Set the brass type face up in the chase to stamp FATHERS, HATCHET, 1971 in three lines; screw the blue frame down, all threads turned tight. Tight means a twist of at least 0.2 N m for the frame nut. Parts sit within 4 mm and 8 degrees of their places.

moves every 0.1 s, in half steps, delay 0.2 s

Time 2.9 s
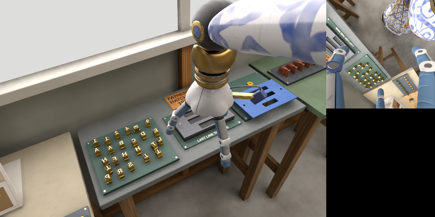C544 R516603332500600501437500422142t500418647i571541647m429541647e555524262

hold
Rt500506500i495497500m505497500
Rt500512500i490494500m510494500
Rt500511500i490494500m510494500
Rt500509499i491495499m509495499
Rt500506500i491495500m509495500
Rt500505500i490495500m510495500
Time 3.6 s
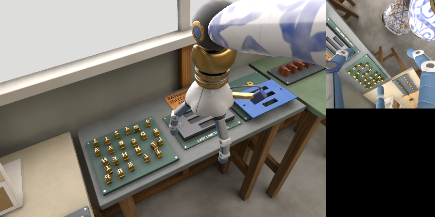C544 R516603332500600501437500422124t500430647i560535647m440535647e555524262

Rt500506500i490494500m510494500
Rt500507500i490494500m510494500
Rt500508500i490494500m510494500
Rt500508500i490494500m510494500
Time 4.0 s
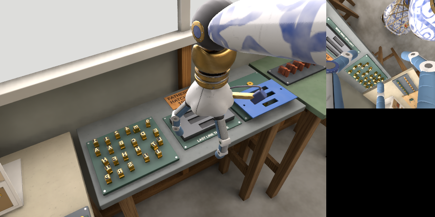C544 R516603332500600501437500422101t500438647i549528647m451528647e555524263

Rt500508500i490494500m510494500
Rt500508500i490494500m510494500
Rt500508500i489494500m511494500
Rt500511500i489494500m511494500
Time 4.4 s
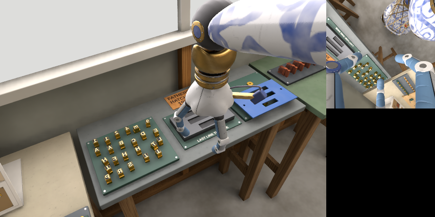C544 R516603332500600501437500422076t500448647i537521647m463521647e555524263

Rt500512500i489494500m511494500
Rt500512500i489494500m511494500
Rt500512500i495497500m505497500
Rt500513500i496497500m504497500
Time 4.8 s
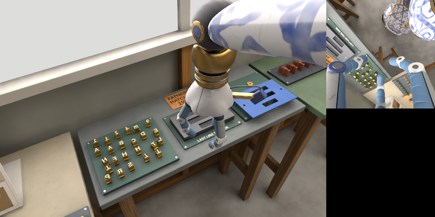C544 R516603332500600501437500422048t500461647i524514647m476514647e555524263

Rt500512500
Rt500502499i494496498m506496498
Rt500502500i499500500m501500500
Rt500503500
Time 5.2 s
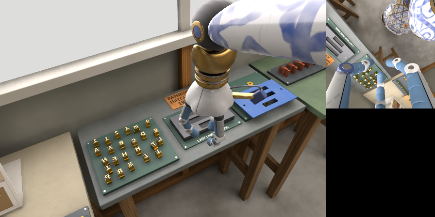C544 R516603332500600501437500422031t500475647i519511647m481511647e555524263

hold
hold
hold
hold
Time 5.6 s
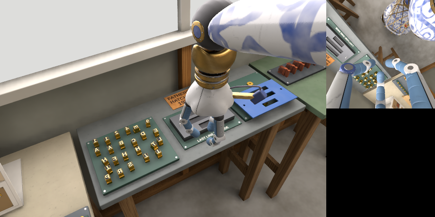C544 R516603332500600501437500422026t500479647i518511647m482511647e555524263

B502497500
B509489500
B517477500
B525466500
B532458500
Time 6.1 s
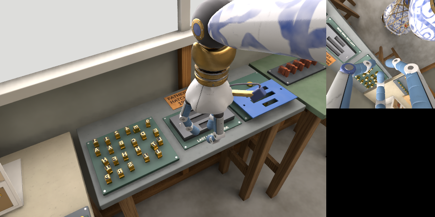C544 R516603335500600501437501422026t500479647i518511647m482511647e555524265

B536453501
B537451501
B537451500
B533456500
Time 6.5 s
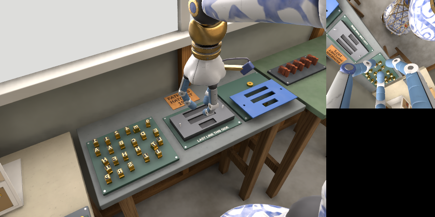C544 R516603358500600501437500422026t500479647i518511647m482511647e556524285

B528463500
B521472500
R500498498 B513483500
hold
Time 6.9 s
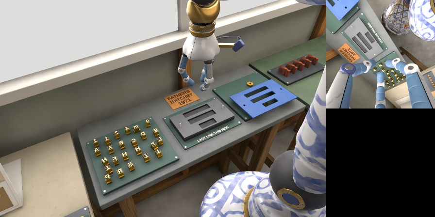C544 R517603381500600500437500422026t500479647i518511647m482511647e557524309

hold
hold
hold
hold
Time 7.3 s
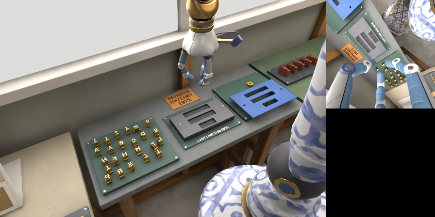C544 R517603384500600501437500422026t500479647i518511647m482511647e557524315

hold
hold
hold
R496500501500504500500
R492502500500512500500
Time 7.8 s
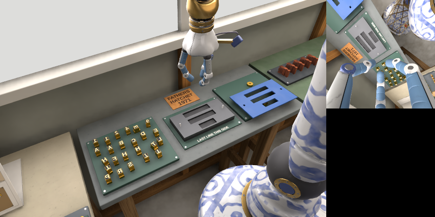C544 R517603384500600501437500422026t500479647i518511647m482511647e557524314

R485502501500520500500
R481504502500526500500
R477504503500532500500
R471506502500540500500
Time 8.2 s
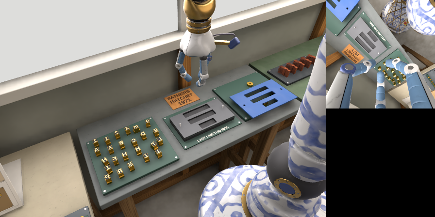C544 R515604384500600501430500429026t500479647i518511647m482511647e556524315

R465508501500546500500
R459510502500552500500
R455512501500558500500
R451512498500564500500
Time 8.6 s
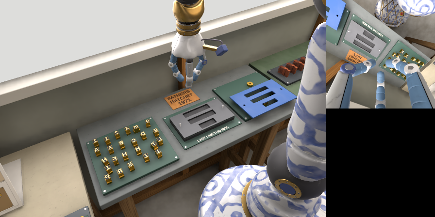C544 R509605384500600500411500454026t500479647i518511647m482511647e553524318

R449512498500568498500
R446516495500572498500
R442518494502576500500e461508510
R441518490502578500500e458510506
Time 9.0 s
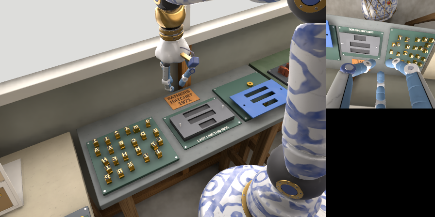C544 R498608384501600500400501500026t500479647i518511647m482511647e546525321

R437518487502580500500
R438522485502582498500
R436522483502584500500
R437522479504584501500
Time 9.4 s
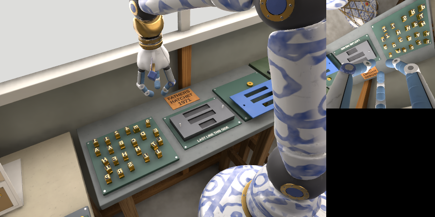C544 R485612382502600500416501554026t500479647i518511647m482511647e538527323

R439524477504582501500
R440524475504580501500
R440526473504580501500e461516500
R443524472504576501500e464516499
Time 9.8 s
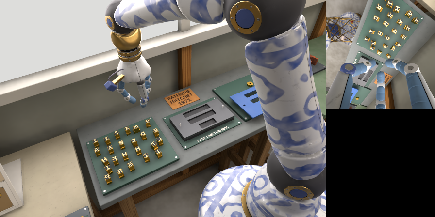C544 R472617377503600501462500592026t500479647i518511647m482511647e528530324

R449524471504572501500e466516495
R451522471504570501500e467516493
R455522470504564501500
R459522471504558503500
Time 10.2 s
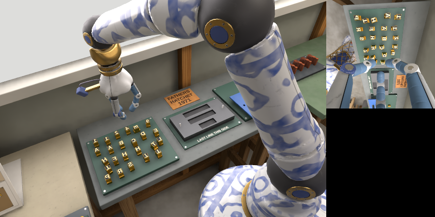C544 R461622372504600502509498600026t500479647i518511647m482511647e520534323

R465520474504552503500
R468516475504548501500e479512494
R472514478502542500500
R477512483502534502500
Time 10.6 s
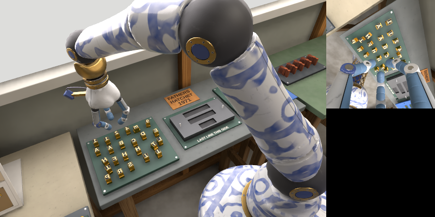C544 R452626366504600503551496586026t500479647i518511647m482511647e513537321

R482510486502526502500
R488508487502520500500
R493504492502512500500
R496502497
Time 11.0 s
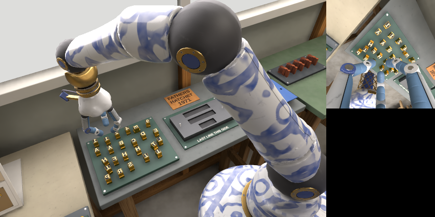C544 R447629362504600503572495569026t500479647i518511647m482511647e510540319

R500500500500502500500
hold
hold
R498500498
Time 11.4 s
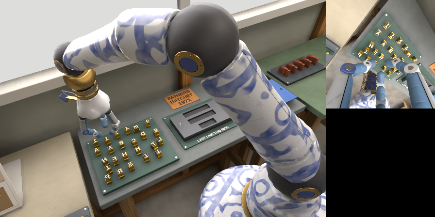C544 R446630361504600504575494566026t500479647i518511647m482511647e509540318

R488500487
R476514477
R469596471
R469668473
R481632482
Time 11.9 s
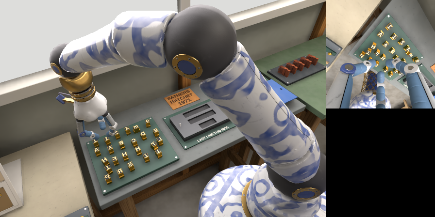C544 R444631358504600504575494565026t500479647i518511647m482511647e507541318

R495554493
hold
hold
R500508500
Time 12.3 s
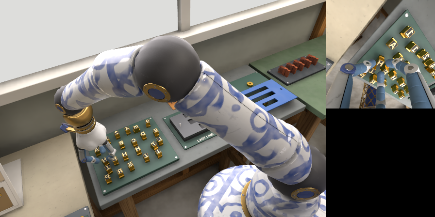C544 R439655355505600504575494565026t500479647i518511647m482511647e497550318

R500518498500498502500
R500524500
R500524500
R502514500
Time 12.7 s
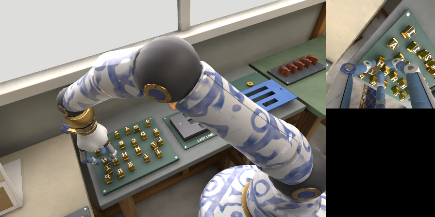C544 R439657354504600503575495566026t500479647i518511647m482511647e497551318

hold
hold
R500500500
hold
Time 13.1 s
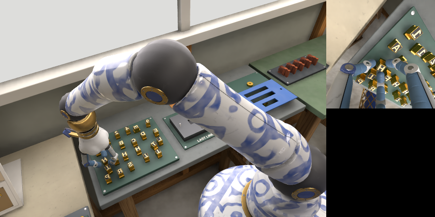C544 R439660354504600503575495566026t500479647i518511647m482511647e496552319

R500500500t500503500i496498500m504498500
Rt500505500i495497500m505497500
Rt500505500i495497500m505497500
Rt500505500i499499499m501499499
Rt500505500
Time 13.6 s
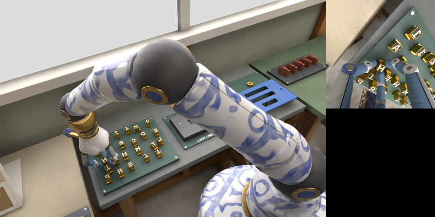C544 R439660354503600503575495566021t500482647i516510647m484509647e496552319

Rt500501499i496498498m504498498
Rt500503497i491495496m509495496
Rt500506496i487493494m513493494
R500494500t500508497i486493494m514494494
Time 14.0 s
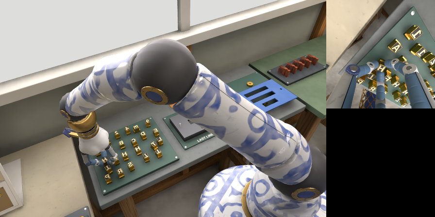C544 R439660354503600503575495566018t500486647i516509647m484509647e496552319

R500470500t500507497i486495494
R505450503500502500500
R530452514
R555466530502504500500
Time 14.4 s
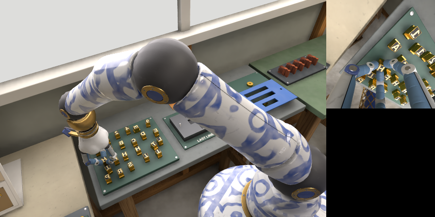C544 R439658354503600503575495566015t500486646i514507647m485507647e497551318

R579478543504506501500
R594488550504508501500
R600494551504506503500
R600498551504506501500
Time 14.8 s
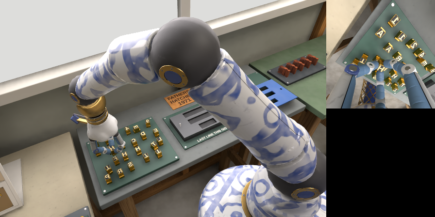C544 R447650359503600504576495564015t500487646i514507647m485507647e505543319

R598500551504508501500
R598500551502508500500m514496494
R599498553502508500500
R599498553504506501500
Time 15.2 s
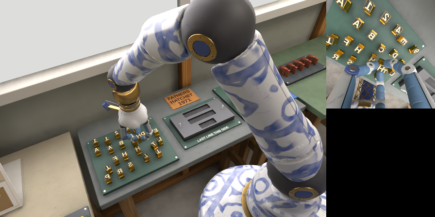C544 R468649370501600507580495560015t500487646i514507647m485507647e515536322

R598500551504506501500
R596500551504508503500
R598500551504508503500
R598500551504506501500
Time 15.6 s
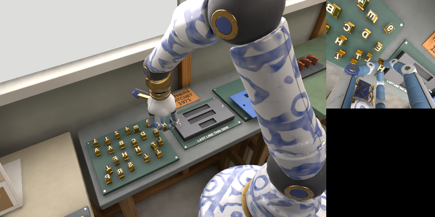C544 R491649383500600509583495556015t500487646i514507647m486508647e525532326

R597498553504506501500
R597500553504508501500
R597502553504508503500
R592504548504506501500i486496493m514496493
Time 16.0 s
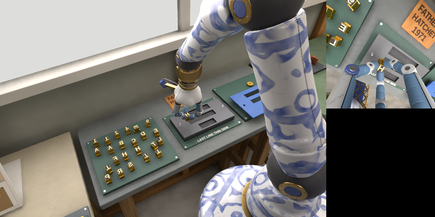C544 R512649394498599512586495551015t500487646i514507647m486508647e532531331

R574504538504506501500
R550504527
R526502514
hold
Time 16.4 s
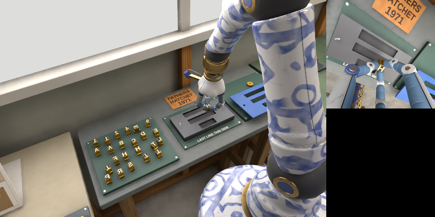C544 R531650404497599514588496547015t500487646i514508647m486508647e538531337

hold
hold
hold
R500512500503502496500
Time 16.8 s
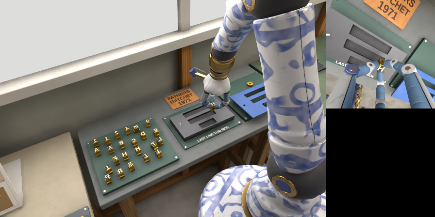C544 R534651405498599515589495546015t500487646i514508647m486508647e538531339

R502524498506504493500
R502526498506504493500
R502520498
R502512498500500500500
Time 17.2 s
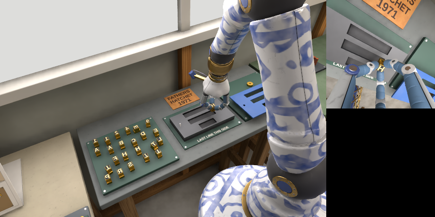C544 R535653406500599516589492545015t500487646i514508647m486508647e536532339

R503506496498500500500t500505498
R500504500493500496500
R497506504487500493500
R498510508483500492500
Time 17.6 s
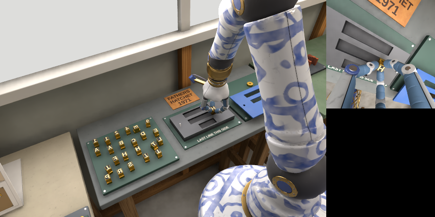C544 R535656405502599517589491544015t500487646i514508647m486508647e535533341

R498510508483500492500
R499508504
R500504500496500497500i485497494m515496494
R500502500
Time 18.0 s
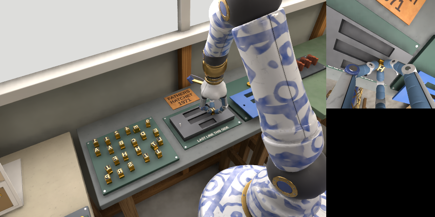C544 R535658406507600506589491545015t500487646i514508647m486508647e530537346

hold
Rt500503498i489497495m511497495
Rt500501499i496499498m504499498
Rt500499500i501500500m500500499
Rt500499500i501501500m499501500
Rt500498500i501501500m499501500
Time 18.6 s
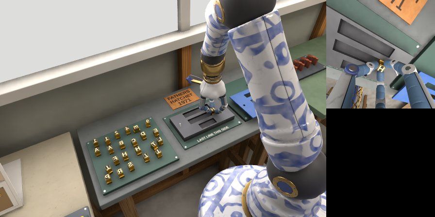C544 R535658406508600505589490545016t500486646i515508647m485508647e529538346

Rt500497500i502501500m498501500
Rt500496500i503502500m497502500
hold
Rt500497501i501501500m499501500
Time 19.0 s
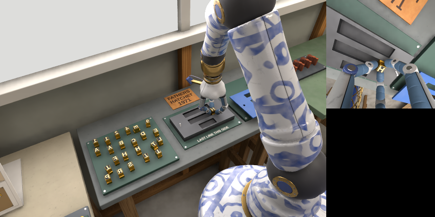C544 R535659406508600505589490545021t500484646i517509647m483509647e529538346

hold
R500496500t500498501
R500482500
R496470499
R475474491
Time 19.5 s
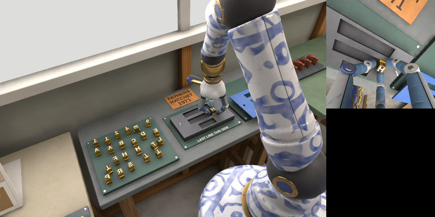C544 R535658406508600505589491545026t500480647i519510647m481510647e529538346

R449484481
R423492470500500502500
R409496465
R404498462
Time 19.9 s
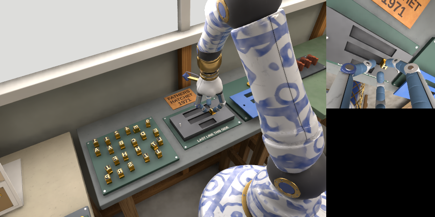C544 R530653404508600505589491545026t500480647i519510647m481510647e529536342

R402500461
R403500464498500502500
R403500464
R403500464
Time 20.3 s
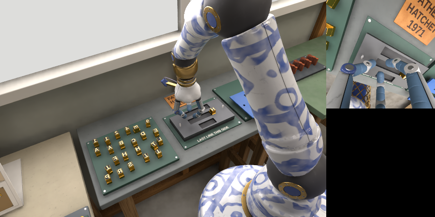C544 R510653396507600505589491545026t500480647i519510647m481510647e523536335

R404500462
R403500464500500502500
R403500464
R401500463
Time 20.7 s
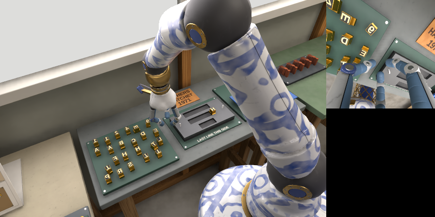C544 R489653388507600504589492545026t500480647i519510647m481510647e515539331

R402500461500500502500
R403500464
R403500464497500504500
R403500464
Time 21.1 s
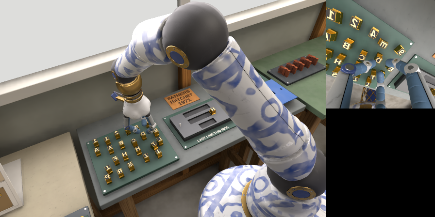C544 R468653380507600504589492545026t500480647i519510647m481510647e506544327

R403500464
R401502463
R405504464
R424508472
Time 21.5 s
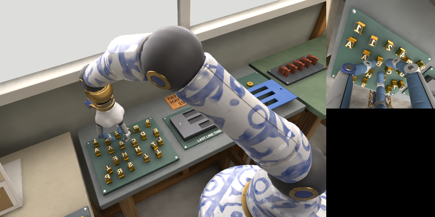C544 R448653372506600502589494545026t500480647i519510647m481510647e498551324

R449508479499500504500
R473504490
hold
hold
